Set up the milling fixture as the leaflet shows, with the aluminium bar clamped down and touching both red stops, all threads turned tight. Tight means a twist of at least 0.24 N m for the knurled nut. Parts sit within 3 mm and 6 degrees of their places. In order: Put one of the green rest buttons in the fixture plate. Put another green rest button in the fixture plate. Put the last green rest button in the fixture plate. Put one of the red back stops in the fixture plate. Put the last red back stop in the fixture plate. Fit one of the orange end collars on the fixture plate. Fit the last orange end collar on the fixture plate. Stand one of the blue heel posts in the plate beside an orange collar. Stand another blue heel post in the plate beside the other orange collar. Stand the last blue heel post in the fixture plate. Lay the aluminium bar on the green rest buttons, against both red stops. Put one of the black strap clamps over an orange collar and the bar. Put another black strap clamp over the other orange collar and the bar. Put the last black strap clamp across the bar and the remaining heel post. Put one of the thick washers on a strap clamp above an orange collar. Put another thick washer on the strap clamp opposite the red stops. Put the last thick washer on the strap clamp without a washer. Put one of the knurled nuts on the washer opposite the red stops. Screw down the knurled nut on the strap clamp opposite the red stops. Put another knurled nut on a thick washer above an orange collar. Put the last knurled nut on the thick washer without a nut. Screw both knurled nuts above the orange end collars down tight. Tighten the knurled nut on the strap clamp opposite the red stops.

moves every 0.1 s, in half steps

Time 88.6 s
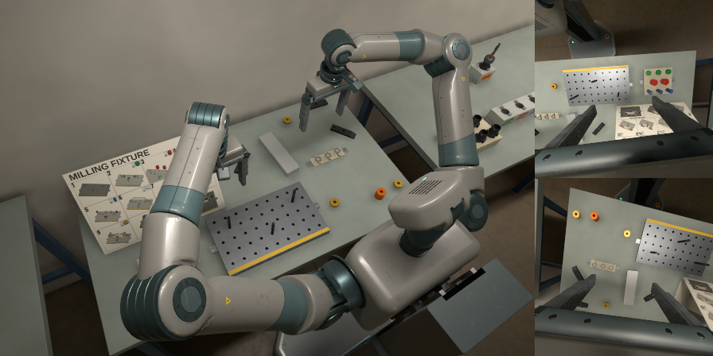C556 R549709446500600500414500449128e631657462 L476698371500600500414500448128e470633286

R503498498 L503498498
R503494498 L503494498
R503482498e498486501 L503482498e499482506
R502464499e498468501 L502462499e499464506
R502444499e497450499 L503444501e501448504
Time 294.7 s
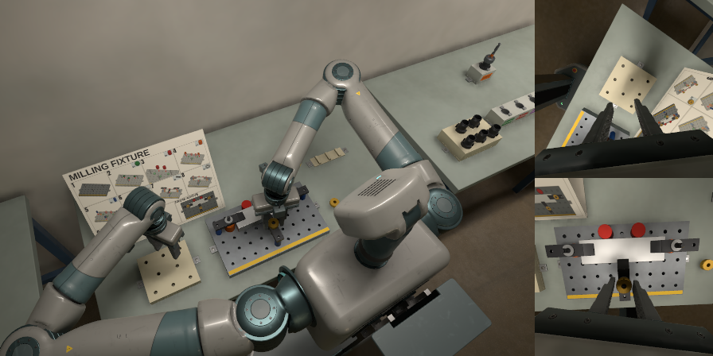C556 R514760380500600500594500535040e558673450 L438746351500600500408500540048e399691277

R503498501500362500500
R503498501500358500500e501506502
R502498499498356501500
R503498498498356501500
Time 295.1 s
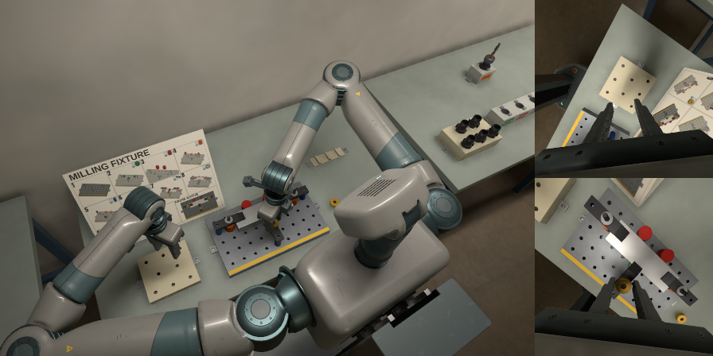C556 R514760380500600500540500592040e558673450 L438746351500600500408500540048e399692277

R503498498498356501500e504504502
R503500498500356500500
R502500499500356500500
R502500499500356500500
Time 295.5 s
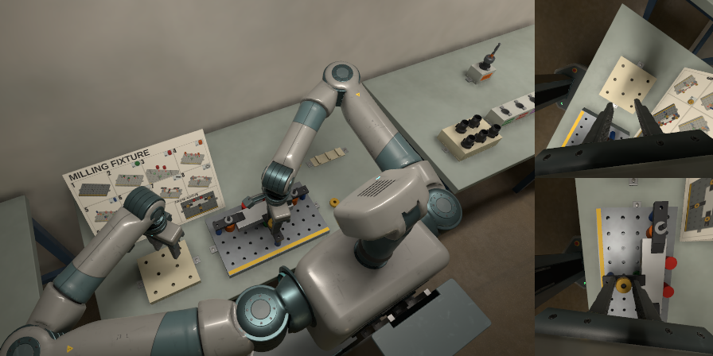C556 R514760380500600500461500592040e558674450 L438746351500600500408500540048e399692277

R503498501500356500500e502506503
R504498499500356500500
R504498499500356500500
R503500498500356500500e502502503
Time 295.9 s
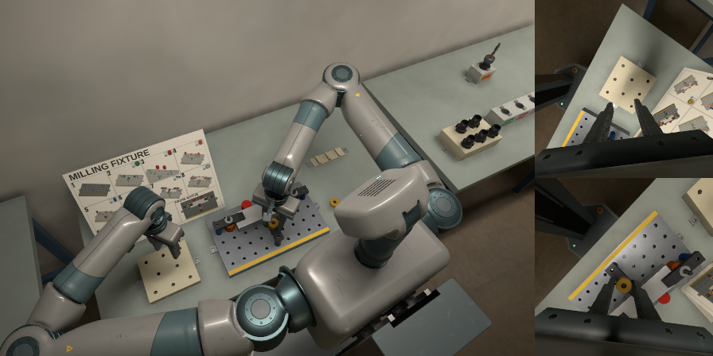C556 R514760380500600500406500535040e558675450 L438746351500600500408500540048e399692277

R502498499500358500500
R503498501500358500500
R503498501500356500500
R503498501500356500500e501508502
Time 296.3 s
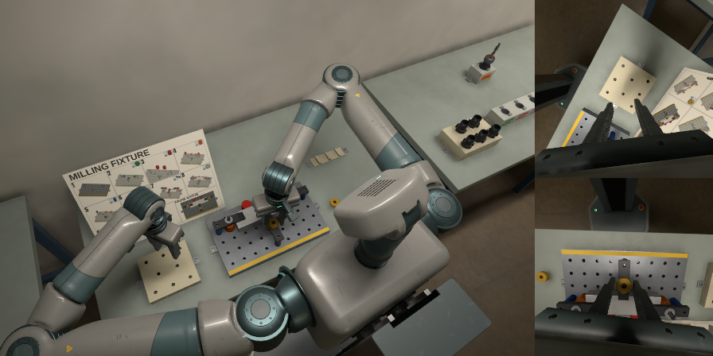C556 R514760380500600500410500457040e559676450 L438746351500600500408500540048e399692277

R502498499500356500500
R502498499500356500500e500500500
R503500498500356500500
R502500499500356500500
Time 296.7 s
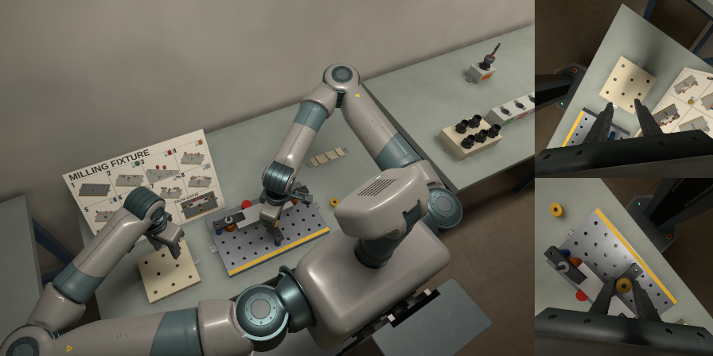C556 R514760380500600500469500405040e559676450 L438746351500600500408500540048e399691277

R502498499500356500500
R502498499500356500500e500502500
R504498499500364500500
R504500499500402500500
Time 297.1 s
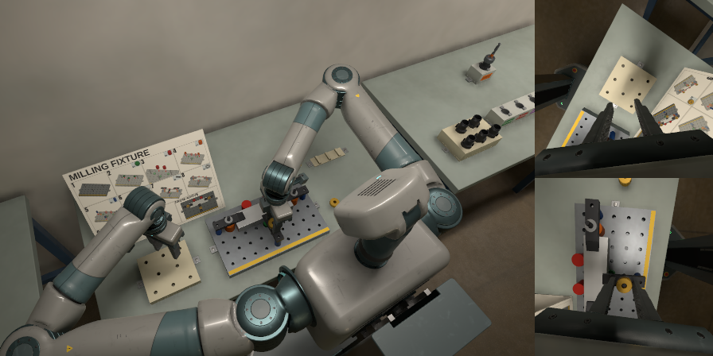C556 R514760380500600500546500411040e559677450 L438746351500600500408500540048e399692277

R504500499500444500500
R502498499
R502498499500494500460
hold
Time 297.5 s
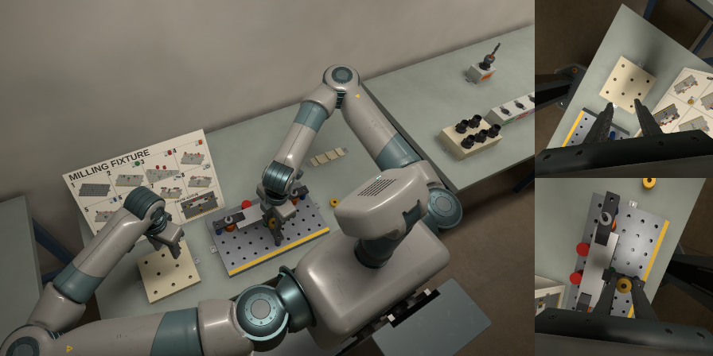C556 R514760380500600500560500420033e559677451 L438746351500600500408500540048e399692277

hold
hold
R503498501500508500500
R503498501500546500500
R503498501500590500500
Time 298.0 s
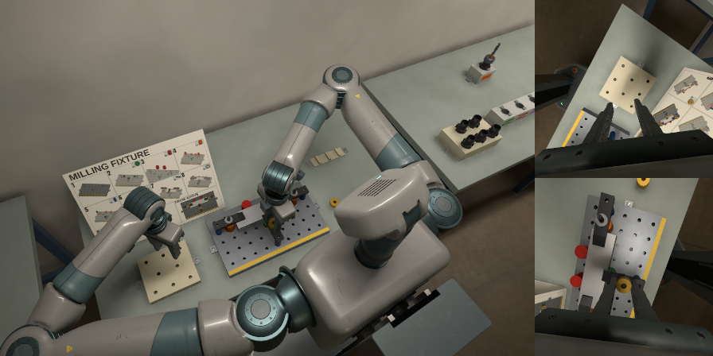C556 R514760380500600500549500413033e559677451 L438746351500600500408500540048e399692277

R503498501500626500500e502496499
R502498499500640500500
R502498499500644500500
R503498501500646500500
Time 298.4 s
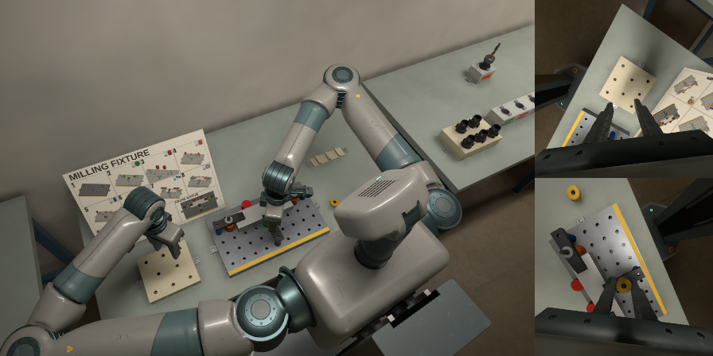C556 R514760380500600500475500403033e559677450 L438746351500600500408500540048e399692277

R503498501500646500500e498496497
R503498501500646500500
R503498501500646500500
R503498501500646500500e498496497
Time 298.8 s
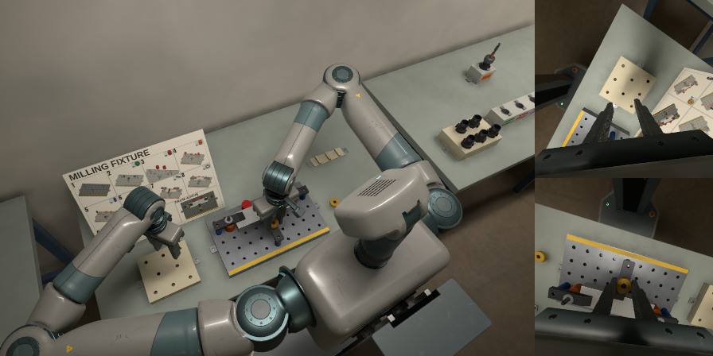C556 R514760380500600500412500453033e559676450 L438746351500600500408500540048e399692277

R503498501500646500500
R503498501500646500500
R503498501500648500500e498496497
R503498501500648500500
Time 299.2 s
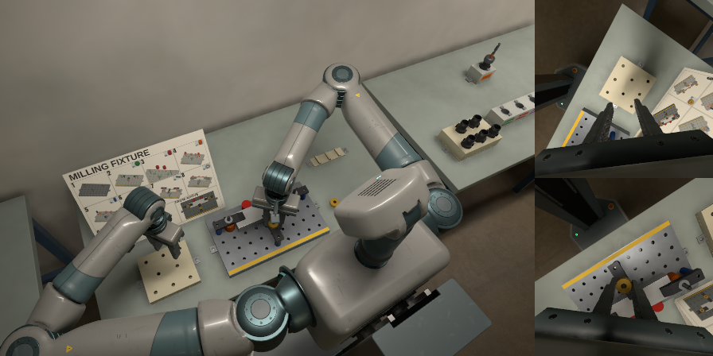C556 R514760380500600500406500533033e559676450 L438746351500600500408500540048e399691277

R503498501500646500500
R503498501500646500500e498496497
R503498501500646500500
R503500501500646500500e498494497
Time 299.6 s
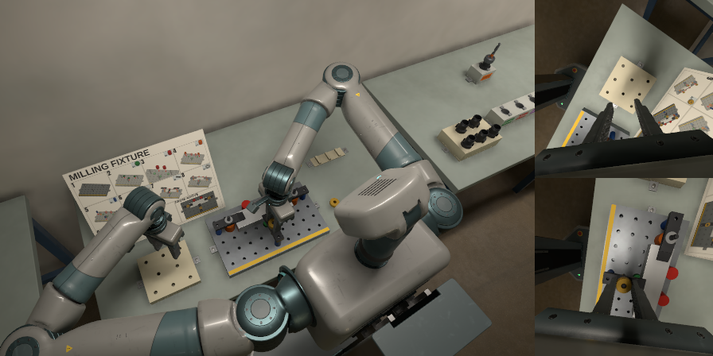C556 R514760380500600500460500592033e559675450 L438746351500600500408500540048e399691277

R503500501500646500500
R503500501500646500500e502492499
R503500501500646500500
R503500501500646500500
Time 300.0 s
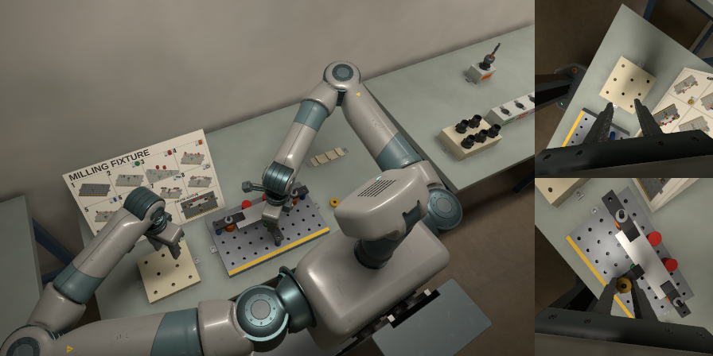C556 R514760380500600500540500592033e559674450 L438746351500600500408500540048e399692277

R503500501500646500500
R503500501500648500500e500494500
R503500501500648500500
R503500501500640500500
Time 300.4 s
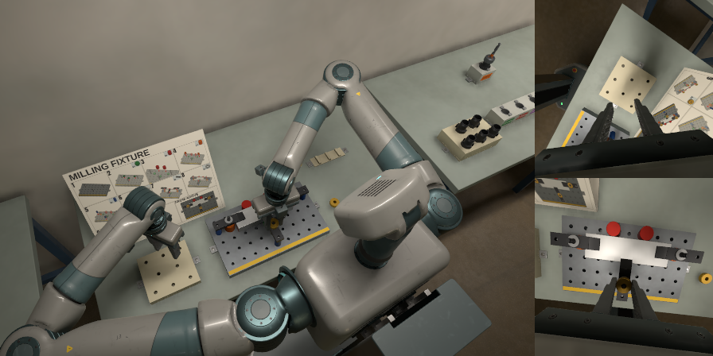C556 R514760380500600500594500533033e558673450 L438746351500600500408500540048e399692277

R503498501500600500500
R503498501500556500500
hold
hold
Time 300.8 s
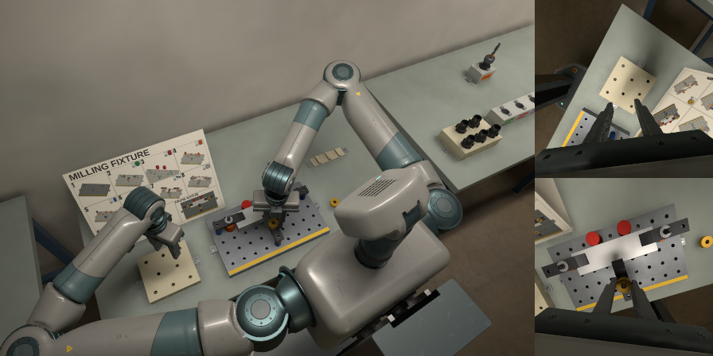C556 R514760380500600500600500499033e558673450 L438746351500600500408500540048e399692277

hold
hold
R503498501500500500510
R503498501500500500508
hold
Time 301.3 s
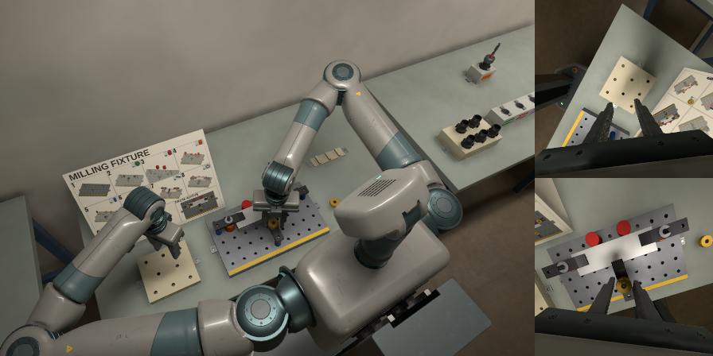C556 R514760380500600500600500499041e559673450 L438746351500600500408500540048e399692277

hold
R503498498500474500500
R503500498500430500500e500498500
R503500498500388500500
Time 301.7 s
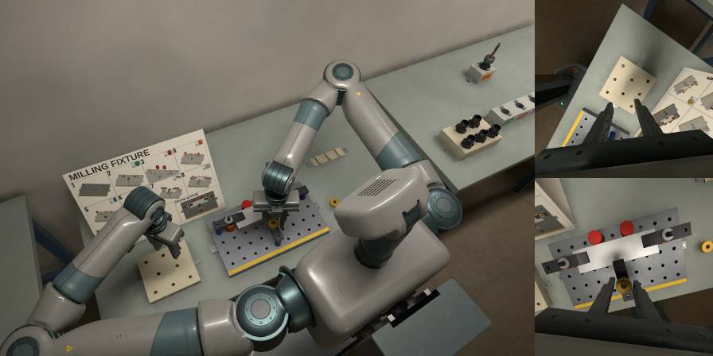C556 R514760380500600500599500511041e558673450 L438746351500600500408500540048e399692277

R502500499500364500500
R502498499500356500500
R502498499500356500500e498506501
R502498499500354500500
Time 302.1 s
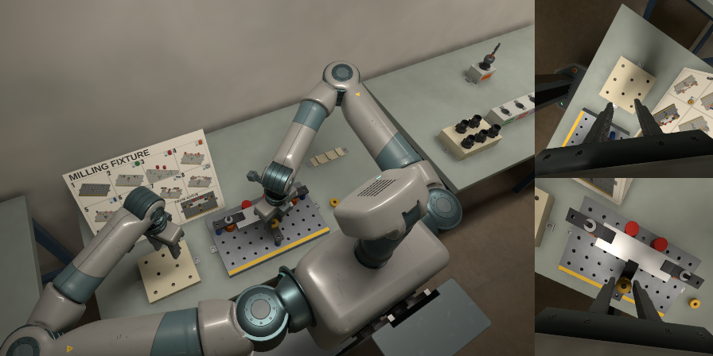C556 R514760380500600500563500578041e558674450 L438746351500600500408500540048e399692277

R503498498498354501500
R503500498498354501500e504506502
R503498501498354501500
R503498501500354500500
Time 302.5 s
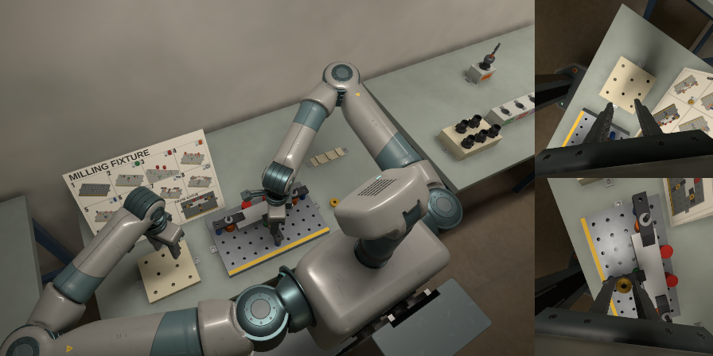C556 R514760380500600500486500599041e558674450 L438746351500600500408500540048e399692277

R503498501500354500500
R503500498500354500500e501502502
R502500499500354500500
R503498501500354500500
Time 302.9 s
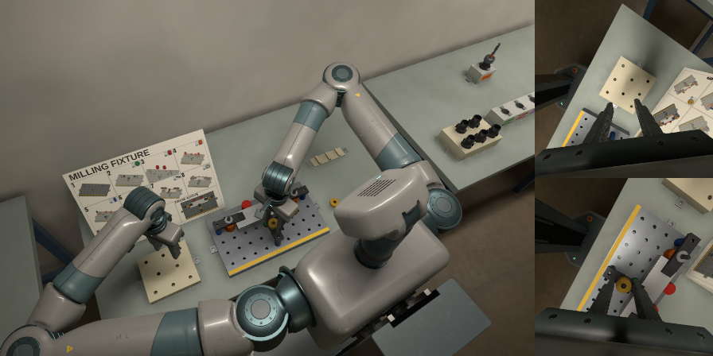C556 R514760380500600500418500557041e558675450 L438746351500600500408500540048e399692277

R502498499500354500500
R504498499500354500500e501506502
R504498499500354500500
R503498501500354500500
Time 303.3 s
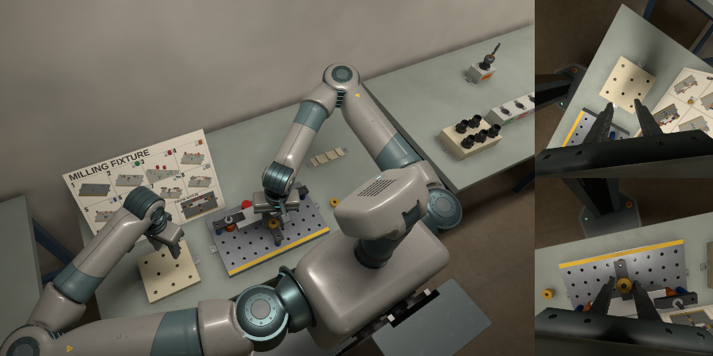C556 R514760380500600500402500478041e559676450 L438746351500600500408500540048e399692277

R502500499500354500500e501504502
R502500499500354500500
R502498499500352500500
R502498499500352500500e501500502
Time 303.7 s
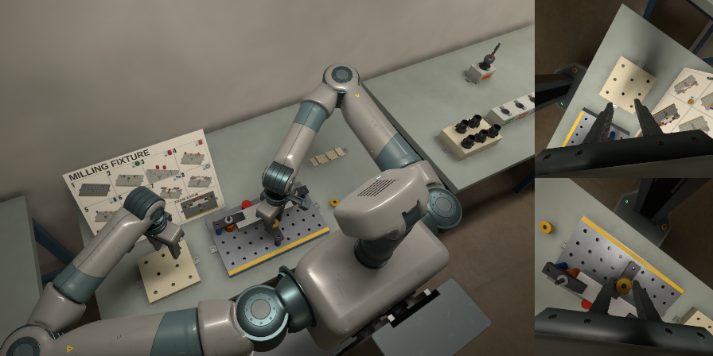C556 R514760380500600500450500414041e559677450 L438746351500600500408500540048e399692277

R502498499500354500500
R503498501500354500500
R504498499500354500500
R504498499500378500500
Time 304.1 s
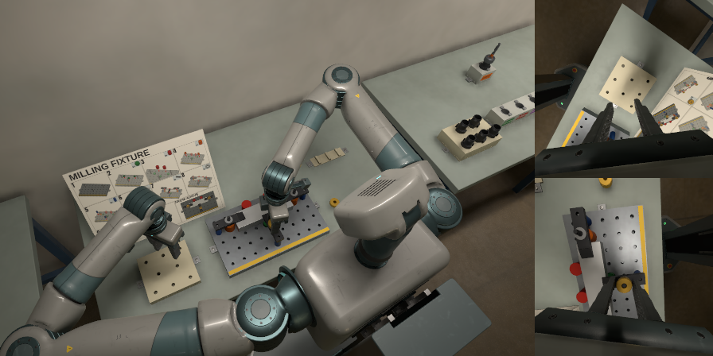C556 R514760380500600500530500404041e559677450 L438746351500600500408500540048e399692277

R503500498500422500500
hold
hold
R502498499500498500460
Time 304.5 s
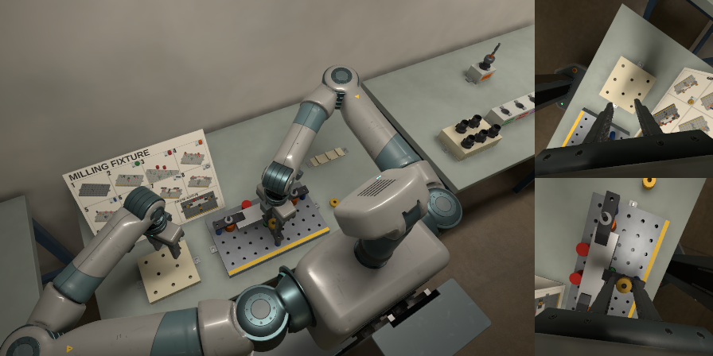C556 R514760380500600500560500420041e559678451 L438746351500600500408500540048e399692277

R503498501
hold
hold
R503498501501524502500e503490501
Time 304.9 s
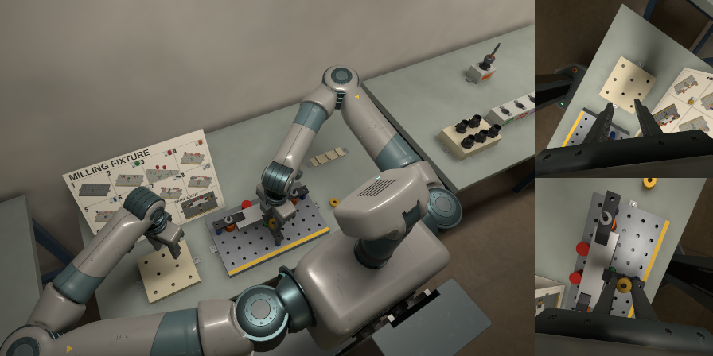C556 R514760380500600500560500420033e559678451 L438746351500600500408500540048e399692277

R503498501501568502500
R503498501501610502500
R503498501500636500500
R503498501500644500500e499498498
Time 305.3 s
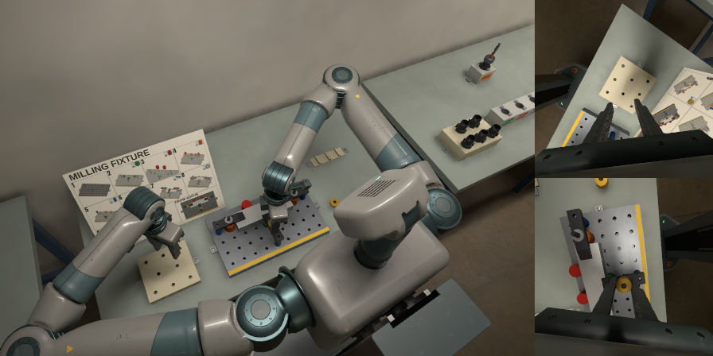C556 R514760380500600500506500400033e559677450 L438746351500600500408500540048e399692277

R503498501500646500500
R503498501500646500500
R503498501500646500500e498498497
R503498501502646499500
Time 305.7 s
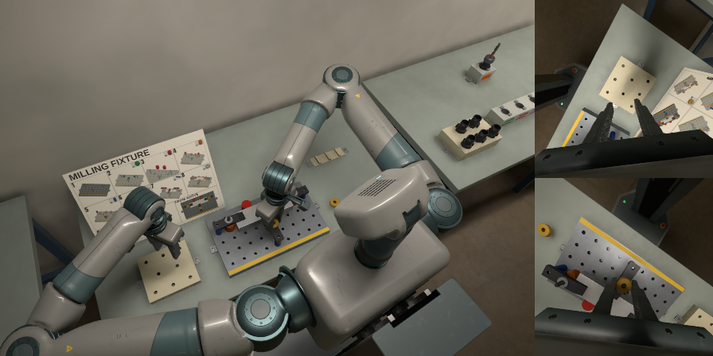C556 R514760380500600500431500428033e559677451 L438746351500600500408500540048e399691277

R503498501502646499500
R503498501500646500500e502494499
R502498499500646500500
R502498499500646500500
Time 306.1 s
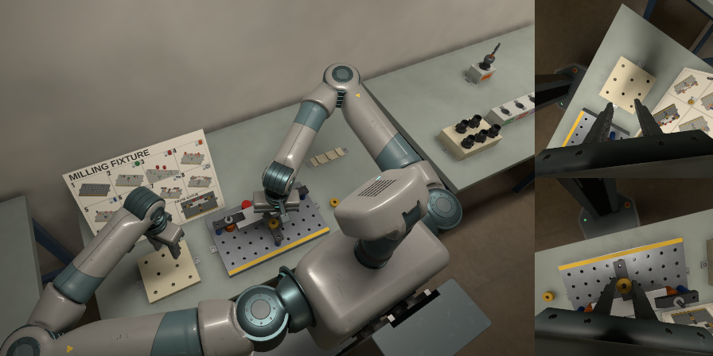C556 R514760380500600500400500492033e559676450 L438746351500600500408500540048e399692277

R502498499500646500500
R502498499500646500500e500496500
R502498499500646500500
R502498499500646500500
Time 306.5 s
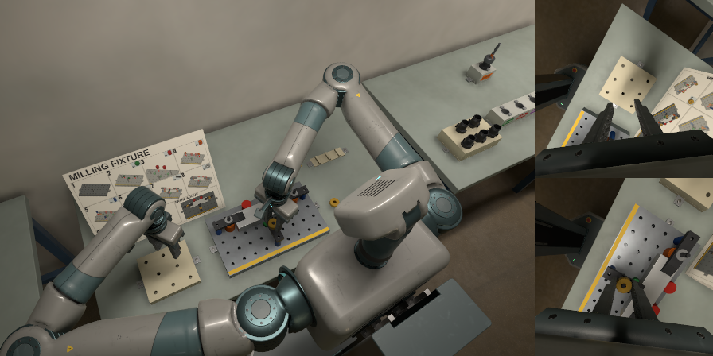C556 R514760380500600500433500575033e559675450 L438746351500600500408500540048e399692277

R502498499500646500500
R502498499500646500500e499494498
R502498499500646500500
R502498499500648500500
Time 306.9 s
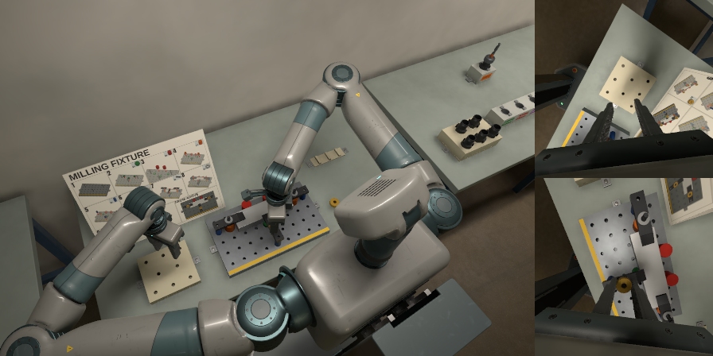C556 R514760380500600500509500600033e558675450 L438746351500600500408500540048e399692277

R502498499500648500500
R503498501500646500500e503496501
R503498501500646500500
R503498501500646500500
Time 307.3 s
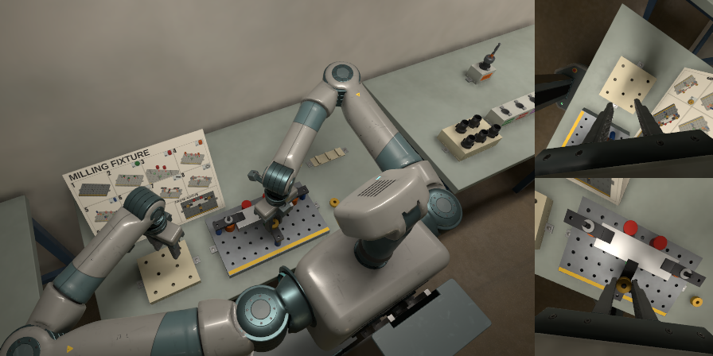C556 R514760380500600500579500561033e559674450 L438746351500600500408500540048e399692277

R503498501500646500500e498496497
R503498501500622500500
R503498501500578500500
hold
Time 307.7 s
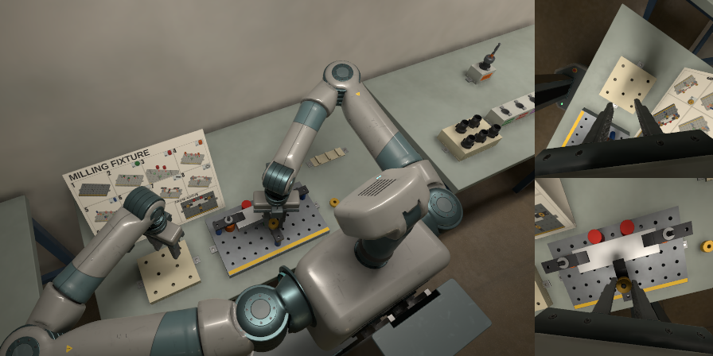C556 R514760380500600500600500503033e559674450 L438746351500600500408500540048e399691277

hold
hold
hold
R503498501502500499510
R503498501502500499507
